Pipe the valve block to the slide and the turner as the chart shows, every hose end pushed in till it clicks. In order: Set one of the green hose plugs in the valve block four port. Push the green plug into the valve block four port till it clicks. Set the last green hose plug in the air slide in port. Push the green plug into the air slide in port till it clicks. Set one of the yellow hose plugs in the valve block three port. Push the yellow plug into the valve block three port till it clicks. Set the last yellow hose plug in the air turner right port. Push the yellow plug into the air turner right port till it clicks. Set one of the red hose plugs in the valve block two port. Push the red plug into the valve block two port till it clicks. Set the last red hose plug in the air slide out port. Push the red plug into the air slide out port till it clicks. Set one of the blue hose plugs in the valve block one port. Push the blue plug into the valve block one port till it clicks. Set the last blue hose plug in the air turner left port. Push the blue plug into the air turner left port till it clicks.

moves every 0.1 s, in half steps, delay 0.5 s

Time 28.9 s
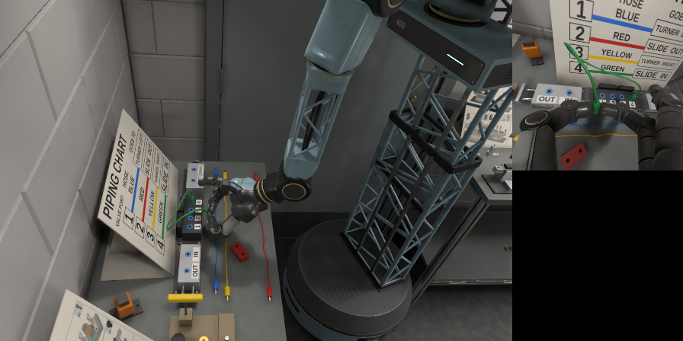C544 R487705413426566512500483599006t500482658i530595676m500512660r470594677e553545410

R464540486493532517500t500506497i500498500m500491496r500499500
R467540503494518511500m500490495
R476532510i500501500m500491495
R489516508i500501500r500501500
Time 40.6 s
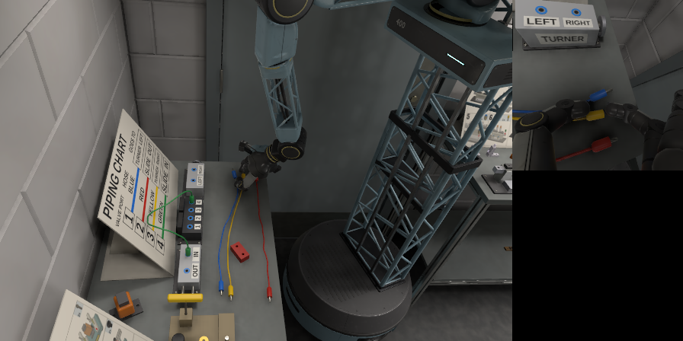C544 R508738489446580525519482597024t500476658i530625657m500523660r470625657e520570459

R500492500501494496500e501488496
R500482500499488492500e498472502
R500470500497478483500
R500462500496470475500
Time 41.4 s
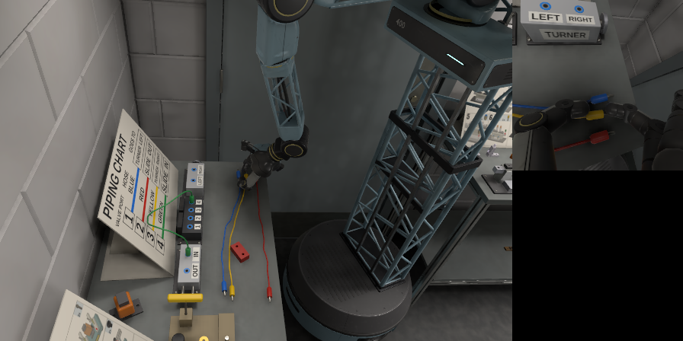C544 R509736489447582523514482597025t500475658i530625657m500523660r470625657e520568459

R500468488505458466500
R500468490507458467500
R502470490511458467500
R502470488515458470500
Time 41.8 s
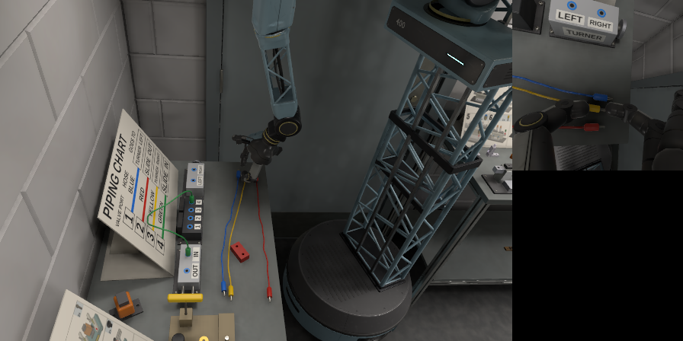C544 R509729488460591510486483598025t500475658i530625657m500523660r470625657e518553467

R501472482517456470500
R501472480519456473500
R501474480522456475500
R501478480524456477500
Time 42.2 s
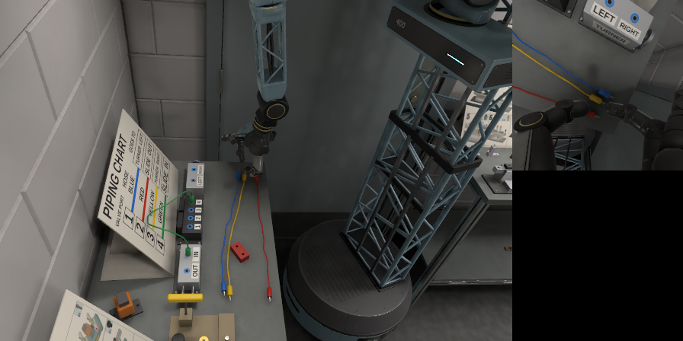C544 R510723486479598504454486588025t500475658i530625657m500523660r470625657e519540470

R502496478526456478500
R501516482529458480500
R502534488529458484500e541564397
R501542494526462488500
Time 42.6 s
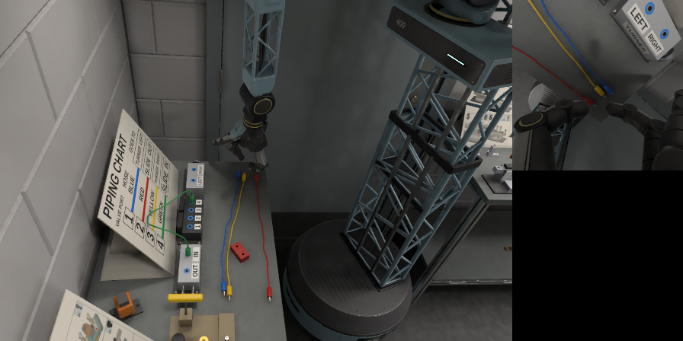C544 R511717483497599512427490568025t500475658i530625657m500523660r470625657e523534462

R500540498517474493500
R500532498509488497500
R500520502
hold
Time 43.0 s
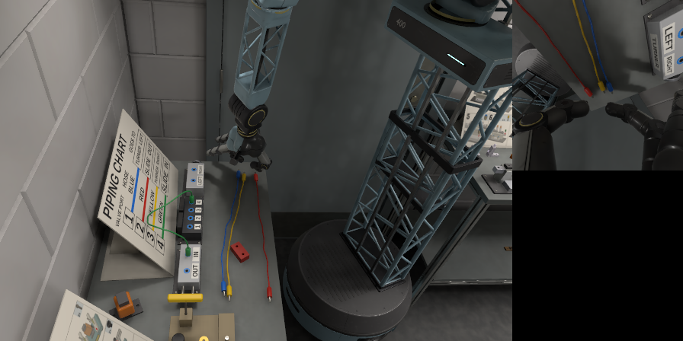C544 R512716479505595529409493540025t500475658i530625657m500523660r470625657e529537444

hold
hold
R506510499500494502500
R512520500500488500500
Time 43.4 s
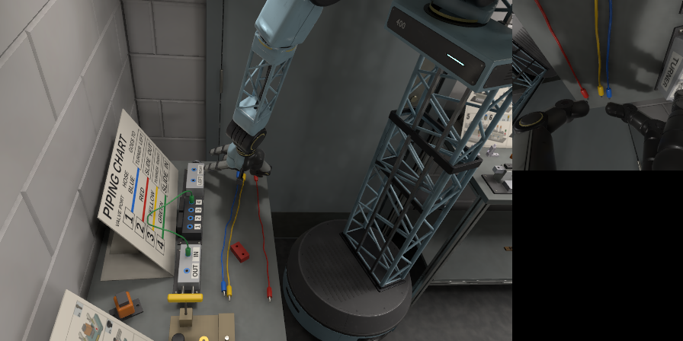C544 R512723479505591542402495521025t500475658i530625657m500523660r470625657e534549432

R514534498500480500500
R508540499500476500500
R506540501500480500500
R502532500500490502500
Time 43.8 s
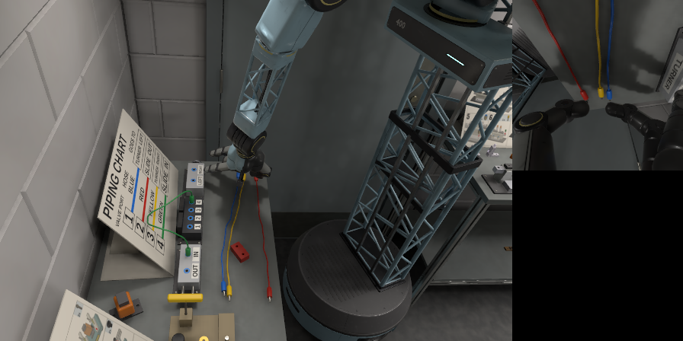C544 R512724479504591542402495521025t500475658i530625657m500523660r470625657e535551431

R500528500
R500526500
R500522500
R500516500
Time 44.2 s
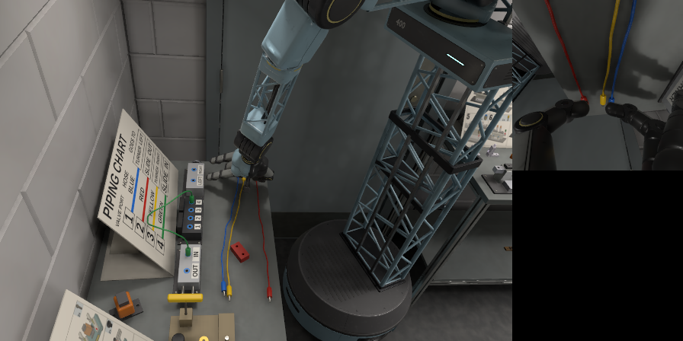C544 R514731479499591542400495508025t500475658i530625657m500523660r470625657e538558425

R500510500
R500506502
R493504507t500501500
R488502514
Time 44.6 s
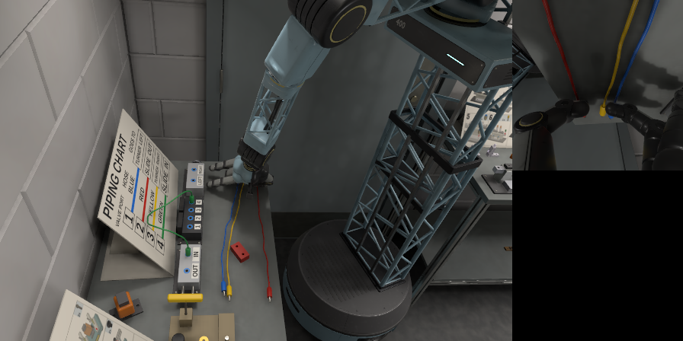C544 R514737479496590542400494504025t500475658i530625657m500523660r470625657e540564423

R488502524
R489502529
R495502532
R497502532
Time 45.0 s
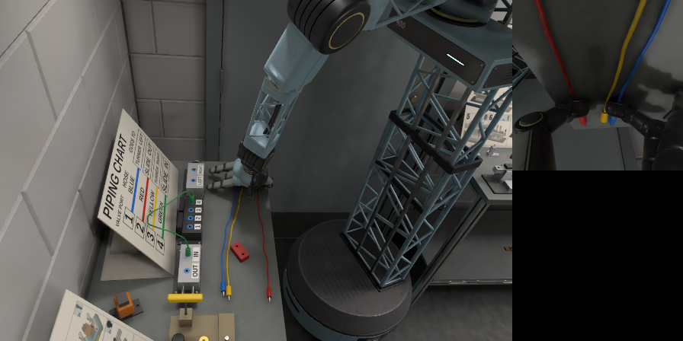C544 R514739479496591542400494504025t500475658i530625657m500523660r470625657e540567423

R498502522
R500504510t500499501
hold
hold
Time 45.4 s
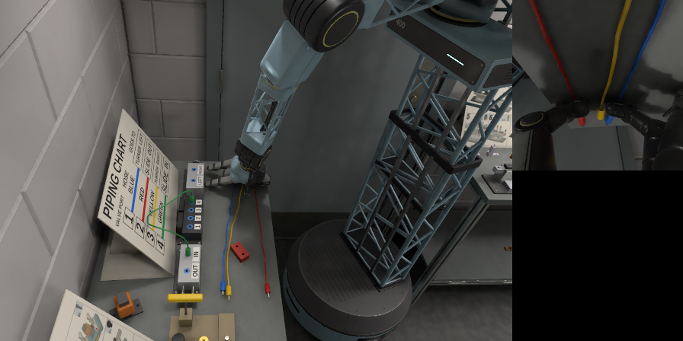C544 R512740482496591542400494504024t500476658i530625657m500523660r470625657e538567426

Rt500498501
hold
Rt500500501m500498500
R497502504t500500501i500499501m500497499
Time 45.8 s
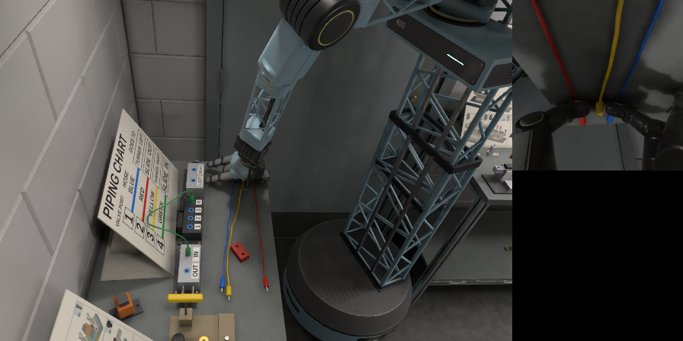C544 R511740486496591542400494504023t500476657i530625657m500523660r470625657e536568427

R495502503t500503499i500495504m500493497r500497502
Rt500507497i500493506m500488494r500494505
Rt500510495i500493506m500484492r500492506
Rt500510496i500492506m500487494r500492506
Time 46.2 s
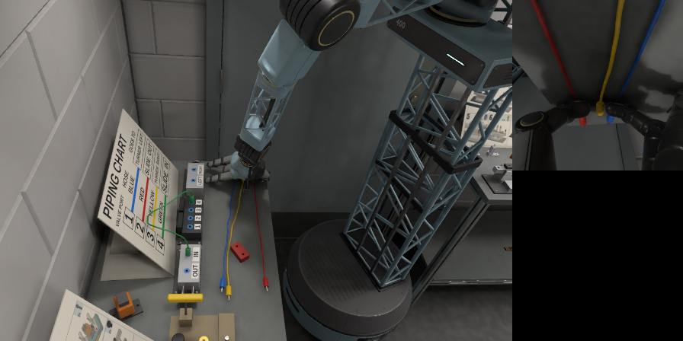C544 R511740486496591542400494504023t500476657i530625657m500523660r470625657e536568427

R500504502t500508497m500490496r500492506
R500504502t500509497i500492506r500492505
R500504502t500510496m500489495r500492505
R500500502501500496500t500510496m500488495r500492505
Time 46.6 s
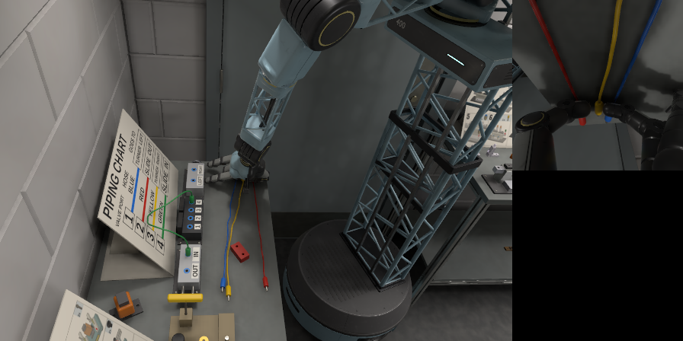C544 R511740486495591542400493503015t500478656i530623658m500516658r470621660e537568427

R500494502t500510496i500492506r500492505
R502482502t500511495m500486494r500492505
R502470500500502498500i500492506r500491504
R500446500493508503500t500511494i500492505m500485492r500493503
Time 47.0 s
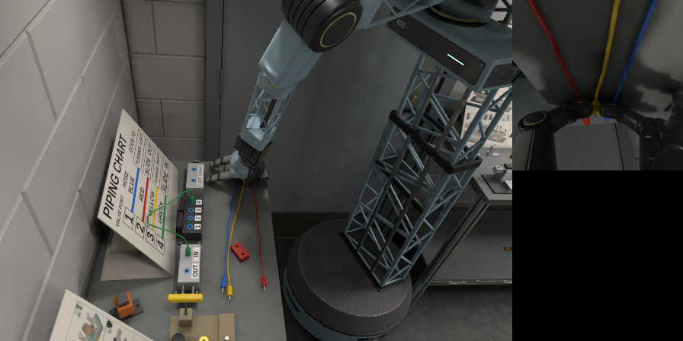C544 R511739486495591542400492503008t500481656i530622659m500512656r470612667e537568427

R498428498487516508500i500492505r500494502
R497422495479524515500i500492505
R495428493475528518500i500492505
R492436487474530520500i500492505
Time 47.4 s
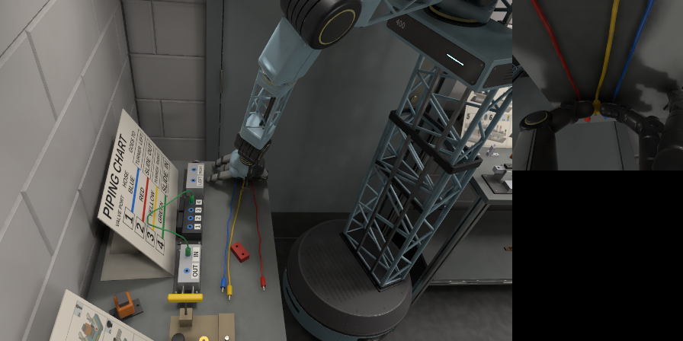C544 R511738487495591542400493503007t500483658i530616664m500513658r470603672e537566427

R489442480474530520500i500491504
R486446475474530520500i500492504
R484450473476528521500e500440528
R485454469476528521500e505450517
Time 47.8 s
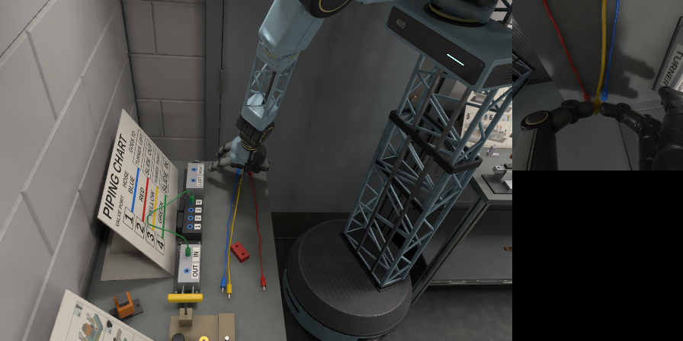C544 R510725486493594534402488514007t500483658i530607669m500513659r470595676e535550431

R483456467476528522500e506458515
R481458465476526523500
R481462467478526523500
R479464464480526525500
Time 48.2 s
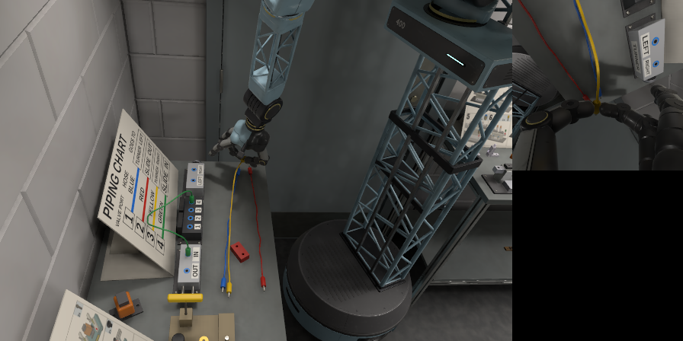C544 R508712482484597519410478538007t500483658i530597675m500513659r470594676e533534439

R480466460479524527500
R478470458481524527500
R476474458482526525500
R477480456484526526500
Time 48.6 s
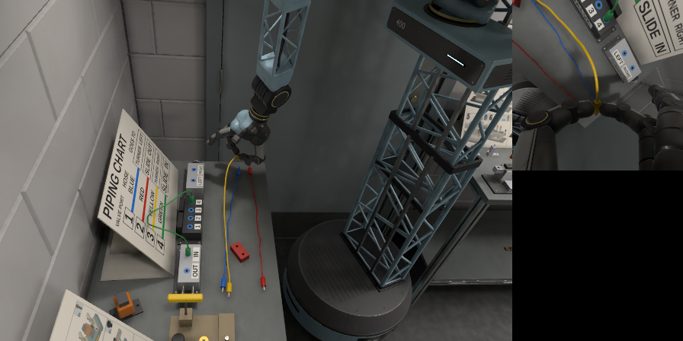C544 R504702474472596508424473559007t500483658i530594676m500513659r470594676e534524442

R477486454485526528500
R475494451485526528500
R475500451485528528500e528540440
R475506455487530528500
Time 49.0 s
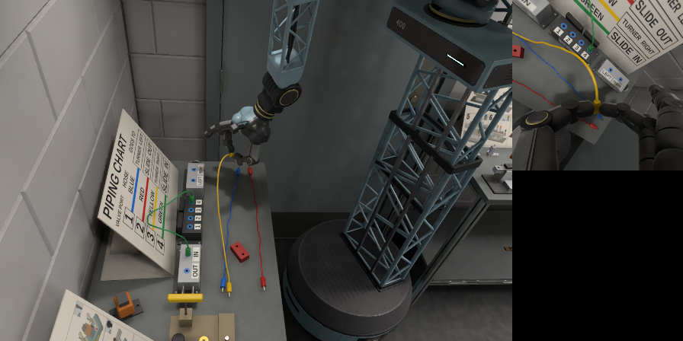C544 R499695466455589501442470575007t500483658i530594676m500513659r470594676e537521439

R477514454487530528500
R477520454489532529500
R476524458490532527500
R476528460490534527500
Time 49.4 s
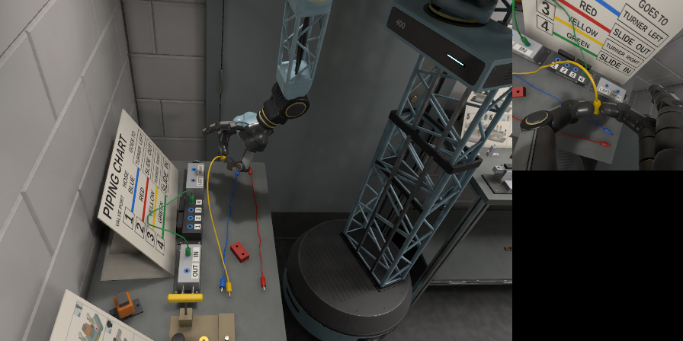C544 R493691457440580502463470588007t500483658i530594676m500513659r470594676e541523431

R476530460488536526500
R476532462490536525500
R475534466490536525500
R472538473490538525500
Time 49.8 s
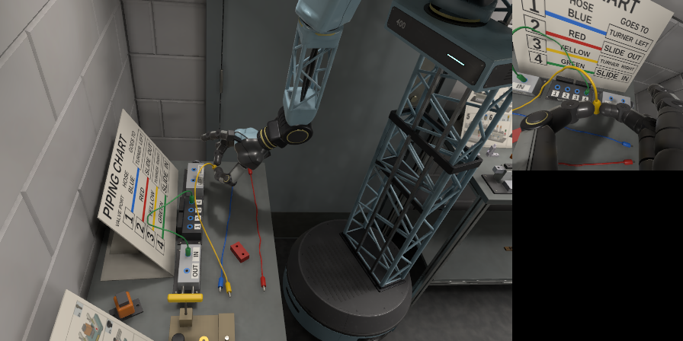C544 R488693448426567510489475596007t500483658i530594676m500513659r470594676e547534419

R469544481490538525500
R466550495490536523500
R466550509491530521500
R470542513494518513500
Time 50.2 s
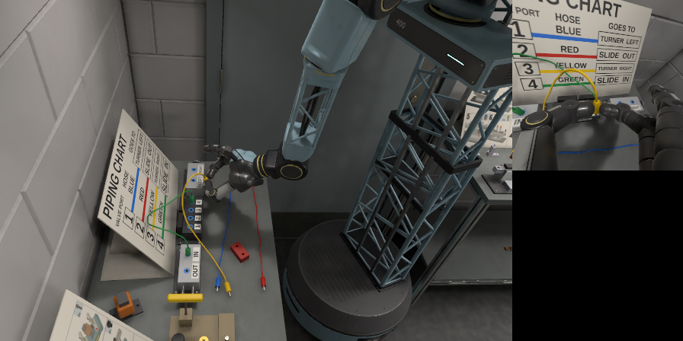C544 R482699440420555524518483597007t500483658i530594676m500513659r470594676e551547411

R478532513
R489516508
hold
hold
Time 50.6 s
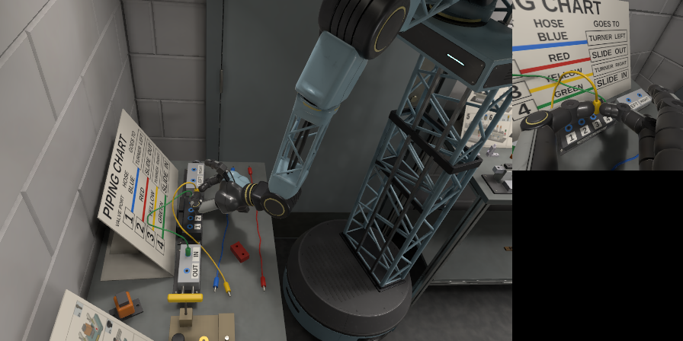C544 R476708436421543543546495589007t500483658i530594676m500513659r470594676e551564410

hold
R500500500
hold
R500504500
